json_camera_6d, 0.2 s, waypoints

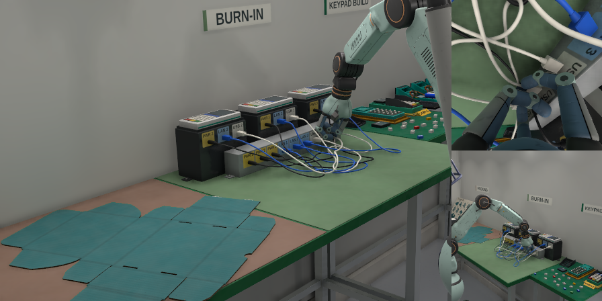R 331 -35 1927, -14 88 45, -69 -41 59, 16, tips 0 28 99, 8 -5 126, -9 -6 126. Base. Camera 1338, -6 -96 -27
{"arm": {"position": [0.331, -0.035, 1.927], "rotation": [-0.711, 0.230, -0.665, -0.690, -0.414, 0.594], "gripper": 0.016, "thumb": [0.000, 0.028, 0.099], "index": [0.008, -0.005, 0.126], "middle": [-0.009, -0.006, 0.126]}, "base": [0.000, 0.000, 0.000]}

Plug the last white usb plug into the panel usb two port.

{"arm": {"position": [0.333, -0.035, 1.925], "rotation": [-0.711, 0.242, -0.660, -0.692, -0.407, 0.596], "gripper": 0.001, "thumb": [0.000, 0.028, 0.100], "index": [0.004, 0.000, 0.126], "middle": [-0.002, 0.000, 0.125]}, "base": [0.000, 0.001, 0.000]}
